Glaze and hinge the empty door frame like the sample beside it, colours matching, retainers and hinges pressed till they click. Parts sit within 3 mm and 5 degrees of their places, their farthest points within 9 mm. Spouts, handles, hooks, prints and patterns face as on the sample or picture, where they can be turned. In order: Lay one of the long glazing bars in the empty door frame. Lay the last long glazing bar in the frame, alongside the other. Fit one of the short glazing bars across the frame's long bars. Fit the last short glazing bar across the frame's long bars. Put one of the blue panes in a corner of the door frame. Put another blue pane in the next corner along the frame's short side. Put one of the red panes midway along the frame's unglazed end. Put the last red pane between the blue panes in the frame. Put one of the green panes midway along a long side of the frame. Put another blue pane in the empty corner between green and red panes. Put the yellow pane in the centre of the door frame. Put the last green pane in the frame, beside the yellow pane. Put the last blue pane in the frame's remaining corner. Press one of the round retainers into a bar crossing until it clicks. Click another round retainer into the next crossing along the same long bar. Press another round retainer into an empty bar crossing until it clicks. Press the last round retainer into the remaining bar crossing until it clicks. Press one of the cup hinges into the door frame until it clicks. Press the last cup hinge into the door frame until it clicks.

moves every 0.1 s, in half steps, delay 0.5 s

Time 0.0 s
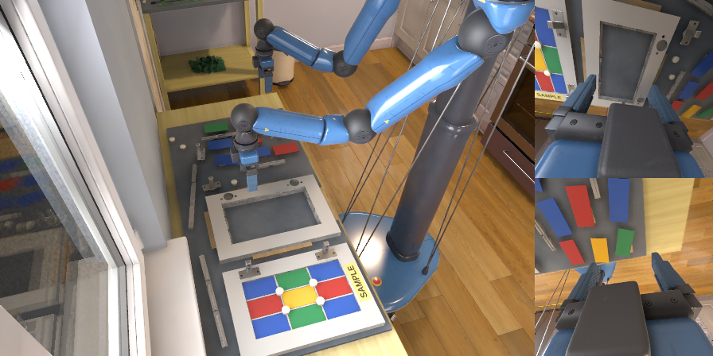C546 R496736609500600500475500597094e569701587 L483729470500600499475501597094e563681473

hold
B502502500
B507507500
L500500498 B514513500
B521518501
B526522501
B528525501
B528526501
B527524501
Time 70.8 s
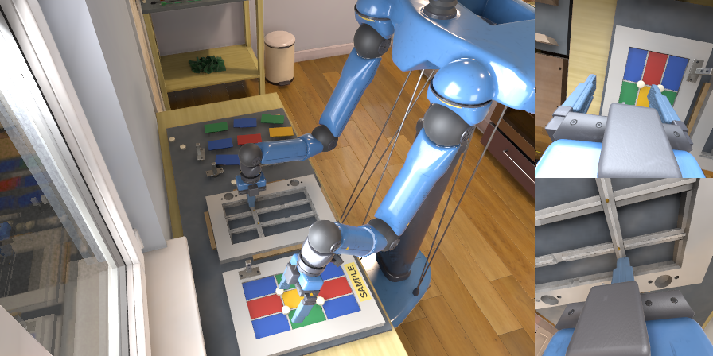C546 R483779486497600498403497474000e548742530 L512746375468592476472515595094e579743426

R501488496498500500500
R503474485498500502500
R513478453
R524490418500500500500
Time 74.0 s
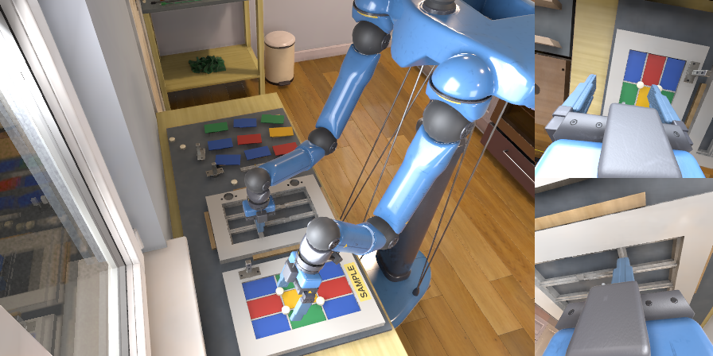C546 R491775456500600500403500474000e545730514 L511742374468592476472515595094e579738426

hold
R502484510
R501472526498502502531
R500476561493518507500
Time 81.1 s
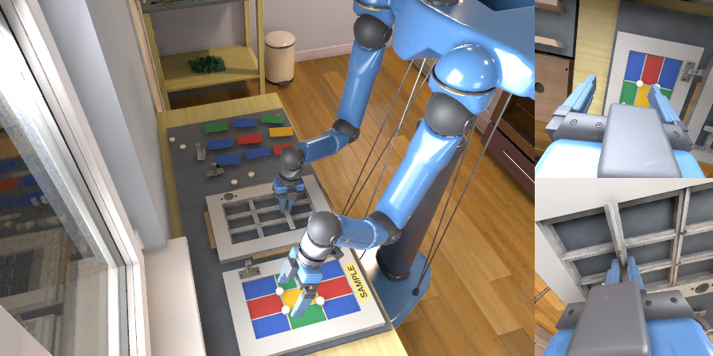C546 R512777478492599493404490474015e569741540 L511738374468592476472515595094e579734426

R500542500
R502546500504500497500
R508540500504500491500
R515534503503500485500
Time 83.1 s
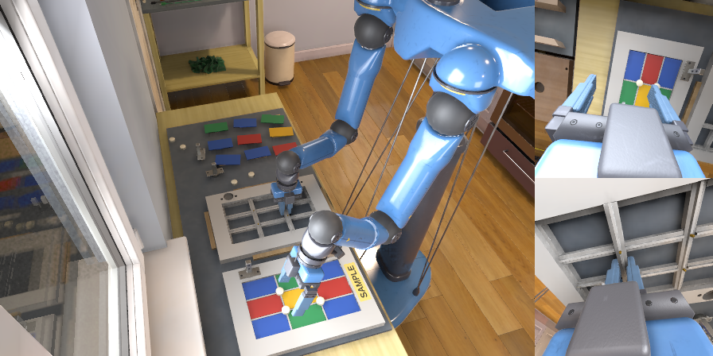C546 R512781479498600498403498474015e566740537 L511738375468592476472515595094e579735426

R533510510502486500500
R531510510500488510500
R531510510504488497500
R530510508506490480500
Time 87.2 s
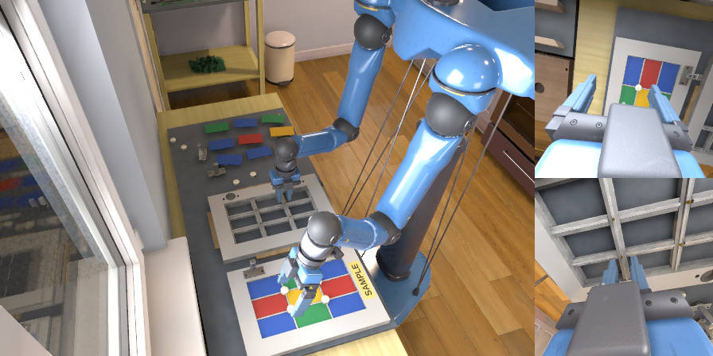C546 R511776490498600498404497473025e569741543 L511738374468592476472515595094e579734426

hold
hold
hold
hold
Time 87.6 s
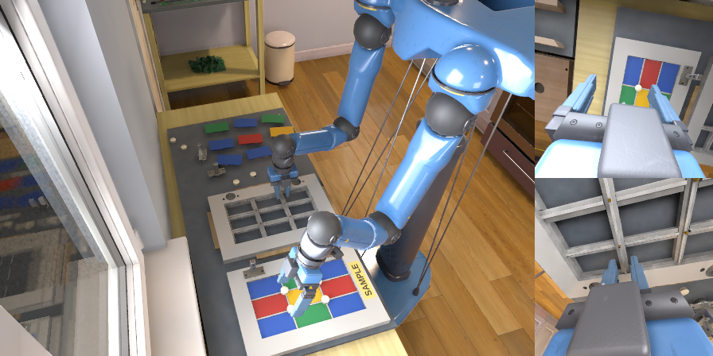C546 R510777494499600499404499473025e569741543 L511738374468592476472515595094e579734426

hold
R500506500
R500514500
R500522500
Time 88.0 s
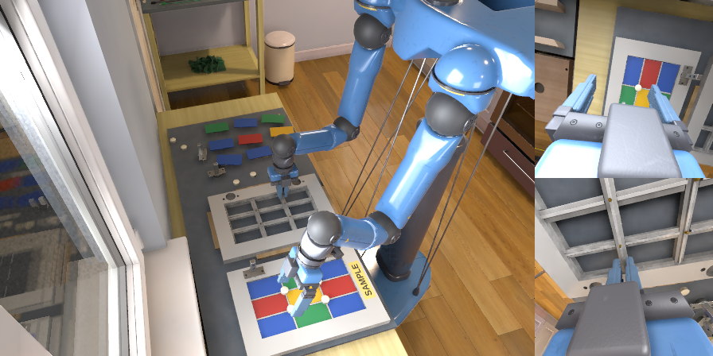C546 R510777494499600499404499473011e570741544 L511738374468592476472515595094e579734426

R500528500
R500536500
R500544500
R500544500
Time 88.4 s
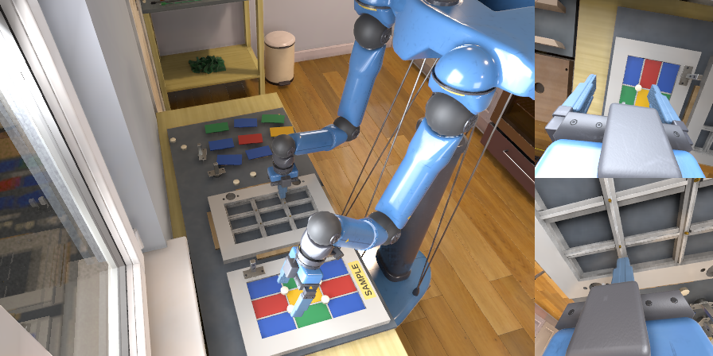C546 R510777494499600499404499473000e570741544 L511738374468592476472515595094e579734426

R500536500
R500522500
R500506500
R500504500
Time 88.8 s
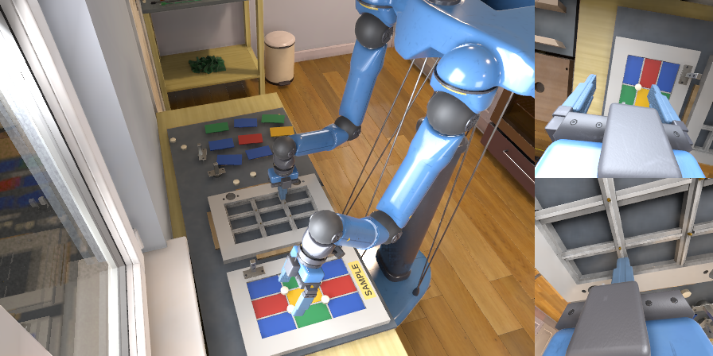C546 R510779494498600499404497473000e570741544 L512737375468591476472515595094e579734426

hold
hold
R500504500
hold
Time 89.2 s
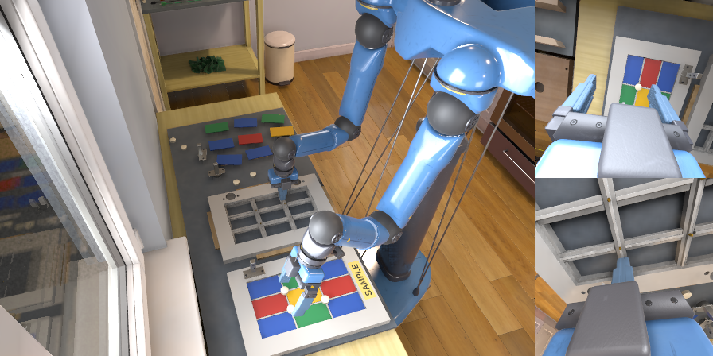C546 R510780494498600499404498473000e570741544 L512738374468592476472515595094e579734426

R500498500e500492500 L498494500e500492500
R500488500e500484500 L500486500e500484500
R500484500e500482500 L500484500e500482500
hold
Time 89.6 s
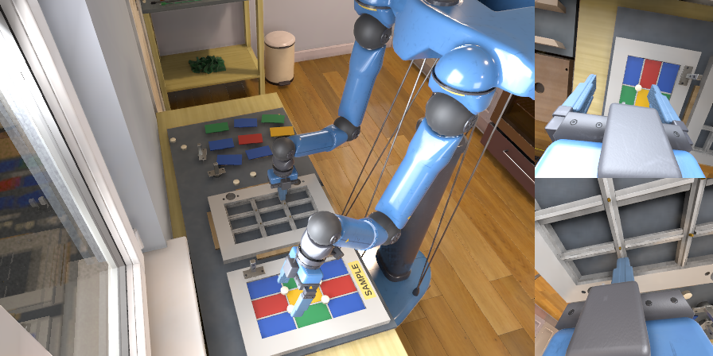C546 R510780494499600499404499473000e570741544 L511738374468592476472515595094e579734426

hold
hold
hold
R496484509498500502500
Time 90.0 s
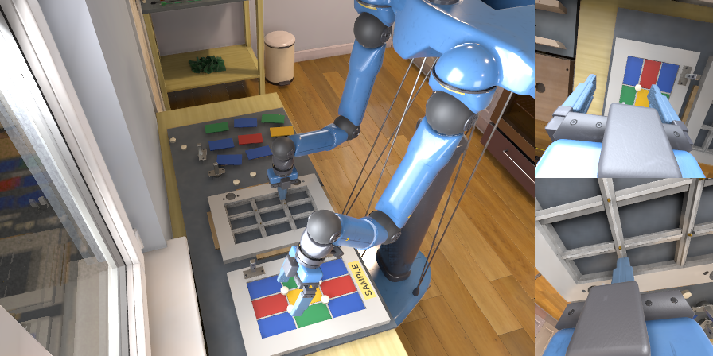C546 R510778494499600499404499473000e570740544 L511736374468592476472515595094e579733426

R491470526497504505540
R480470561495526505540
R467476590495550507540
R463484599495566507540
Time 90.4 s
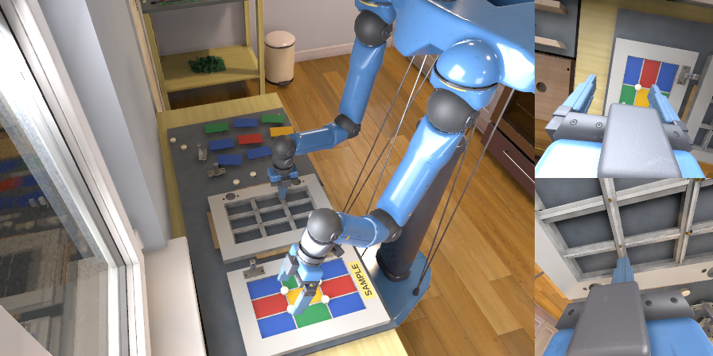C546 R510777494499600499404499473000e570739544 L511735374468592476472515595094e579732426

R464490597496576503540
R467492590496578501540
R468492586496578503540
R468492586496578503531
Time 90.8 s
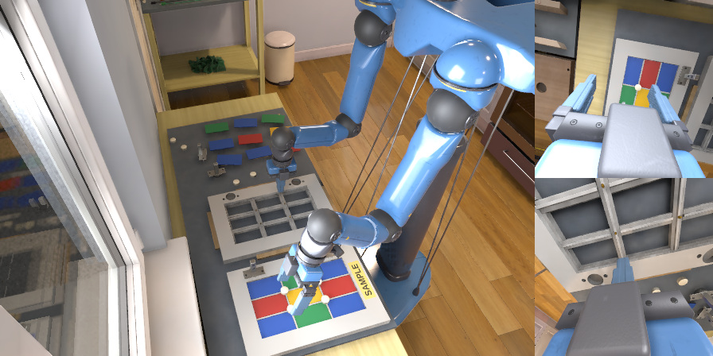C546 R508773501496600497402496481000e572739546 L511735374468592476472515595094e579732426

R469492588496578501500
R466490595496578501500
R464494597496574501500
R472504583498556498500
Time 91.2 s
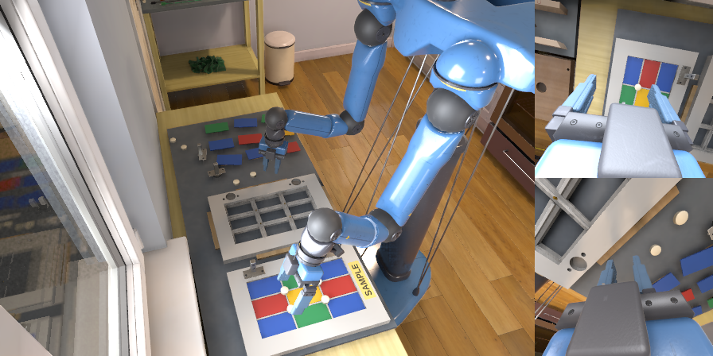C546 R500770522492600497406493534039e575739550 L511735374468592476472515595094e579732426

R480514561499536494500
R491516535501518494500
R496512513501506494500
R500508502
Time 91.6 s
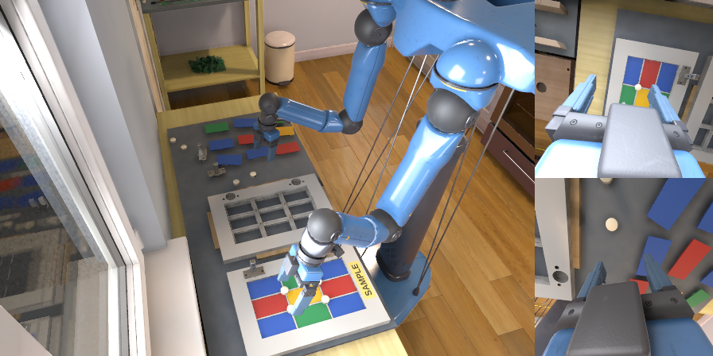C546 R494768539490599498436495577070e573739551 L511735374468592476472515595094e579732426

hold
hold
hold
R502512500501500496500
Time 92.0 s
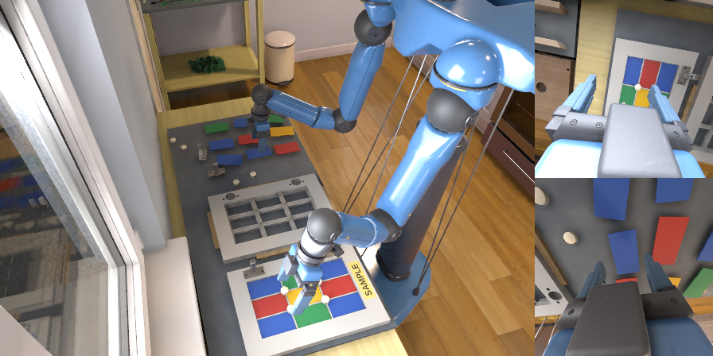C546 R488770555492600500469498595070e568739553 L511735374468592476472515595094e579732426

R502526502501500494500
R502536502498500492500
R502542500498502492500
R500534500
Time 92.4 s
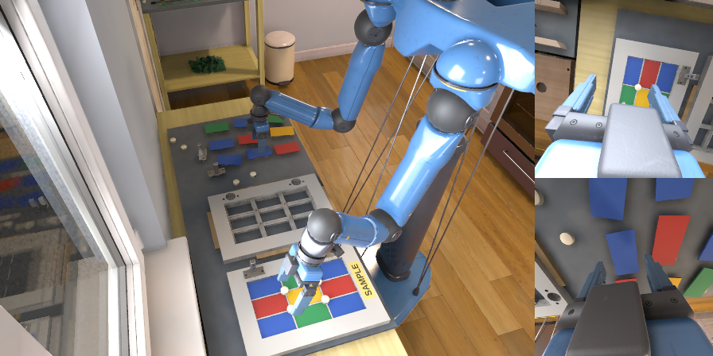C546 R488771555494600500469498595070e567739553 L511735374468592476472515595094e579732426

R500520500
hold
R502502500
R500500500500500500460
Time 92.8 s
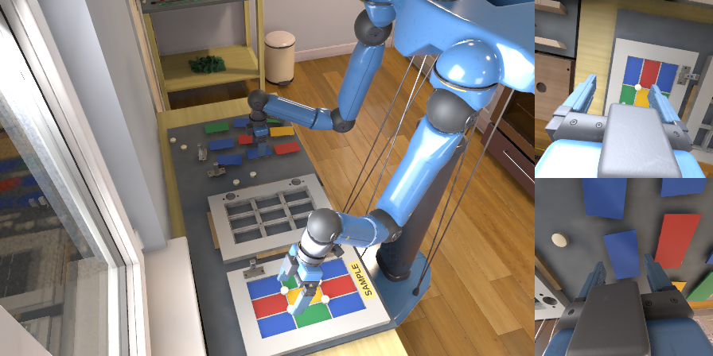C546 R489777556499600500470500595070e567738553 L511735374468592476472515595094e579732426

R500500500500500500460
R500500500500500500460
R500500500500500500460
R500500500500500500490
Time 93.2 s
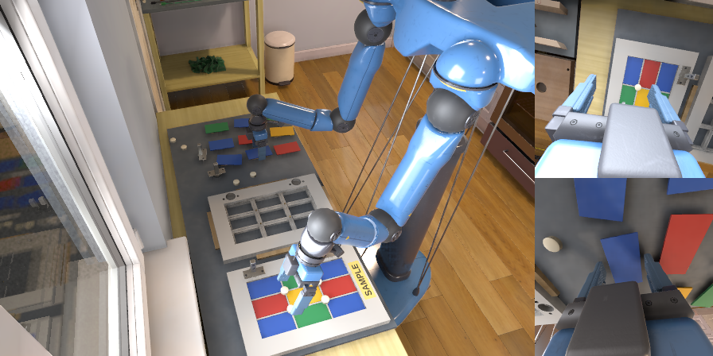C546 R489781556500600500470500595070e567739553 L511735374468592476472515595094e579732426

R500500502500500500490
R500500502500500500490
hold
hold
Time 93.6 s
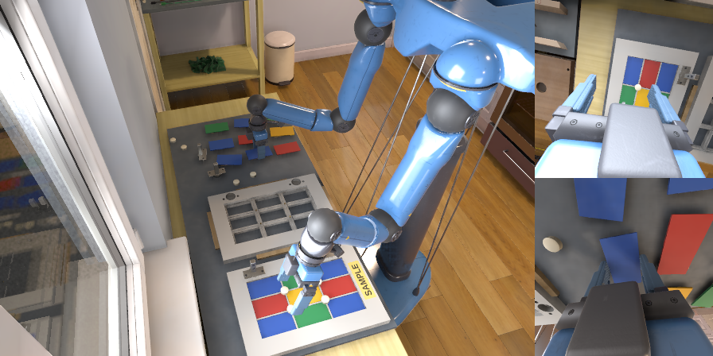C546 R489781556500600500470500595055e567739553 L511735374468592476472515595094e579732426

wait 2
R498482488
R494468471
R485468434502500500500
R478478400506500501500
R474484383506500501500
R473488377506502501500
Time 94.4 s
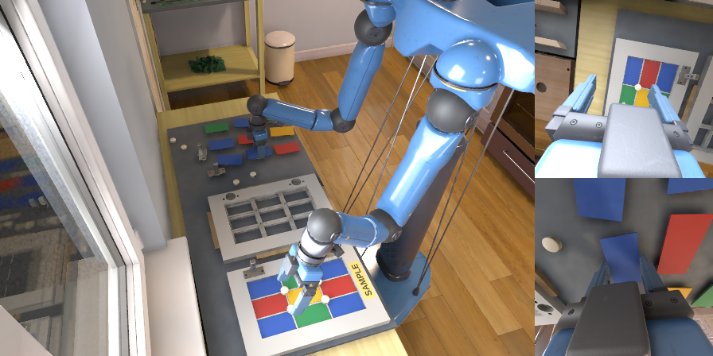C546 R489781556500600500470500595054e567739553 L511735374468592476472515595094e579732426

R474490379506502499500
R474490379506502501500
R474490379506502501500
R474490379506502501500
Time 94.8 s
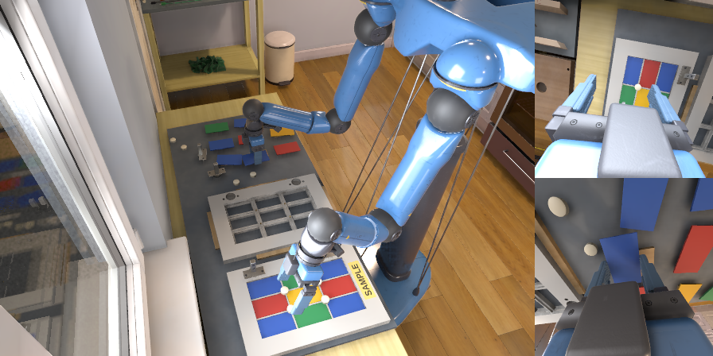C546 R485775539500600503470497595054e562738550 L511735374468592476472515595094e579732426

R474492381506500501500
R475498387504500501500
R481510418
R491520455500500500500
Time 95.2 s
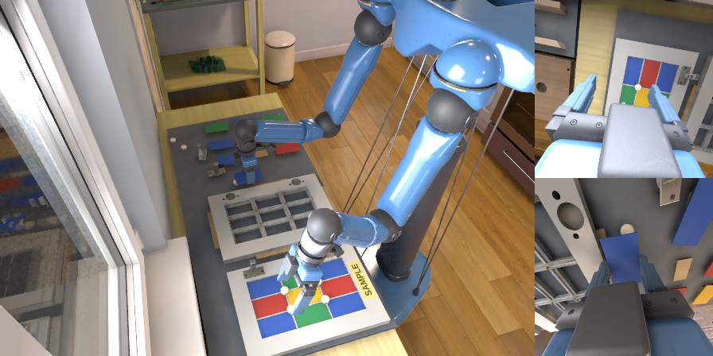C546 R480773515500600508472492596054e552734540 L511735374468592476472515595094e579732426

R497516484
hold
hold
R500500502
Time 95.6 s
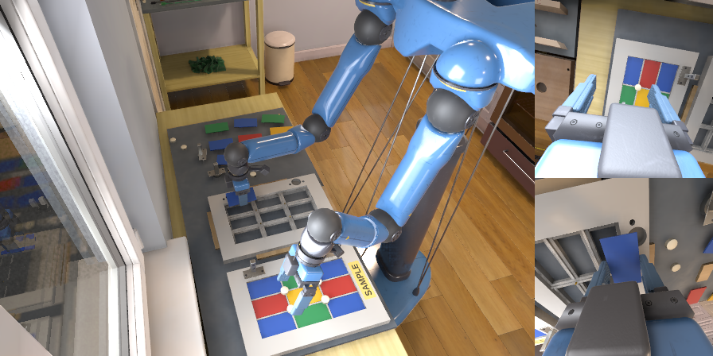C546 R474773487500599514472487595054e540726525 L511735374468592476472515595094e579732426

hold
R500500500
hold
hold
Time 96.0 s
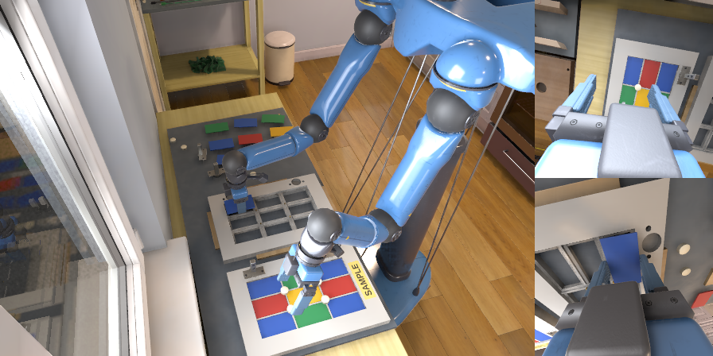C546 R473775483500599514472487595054e538723522 L511735374468592476472515595094e579732426

R500506500
R500514500
R502514500
R500510498
R499504496
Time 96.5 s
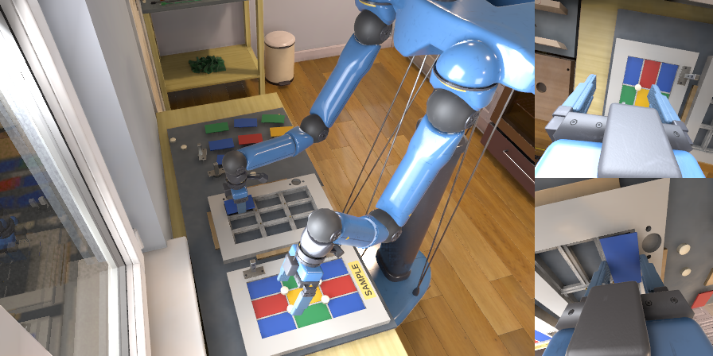C546 R473776483500599514472487595054e538723522 L511735374468592476472515595094e579732426

R497502495
R497504496493500504500
R498506498487500505500
R500504500490500502500
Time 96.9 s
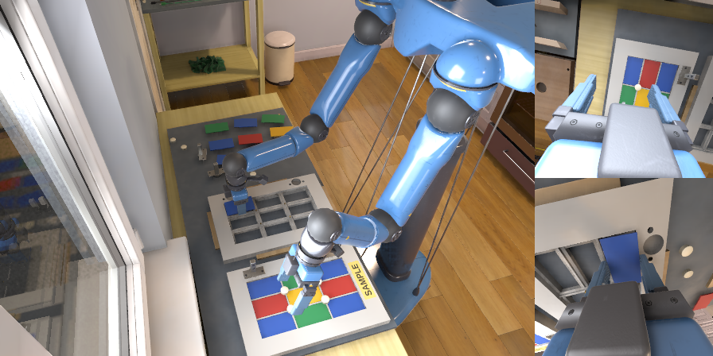C546 R473778483500599514472487595054e538723522 L511735374468592476472515595094e579732426

R500502500496502501500 L500498500
hold
hold
R500502498500500500510
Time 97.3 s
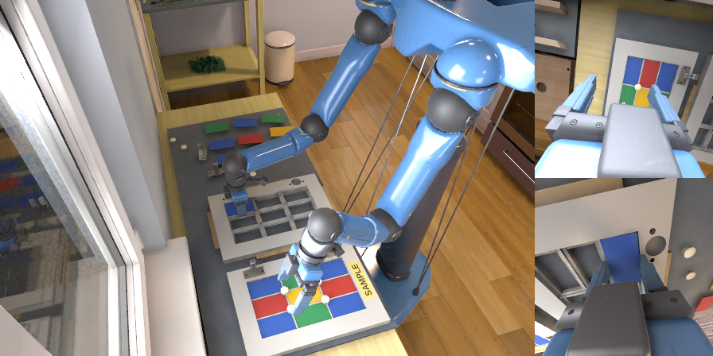C546 R473779483499599511472489595054e538723522 L511735374468592476472515595094e579732426

R500500500500500500506
hold
hold
hold
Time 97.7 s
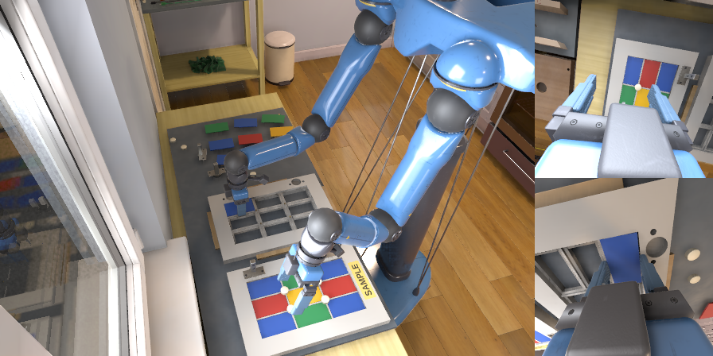C546 R473779483498600507473493596054e539725524 L511735374468592476472515595094e579732426

hold
hold
hold
R498484511
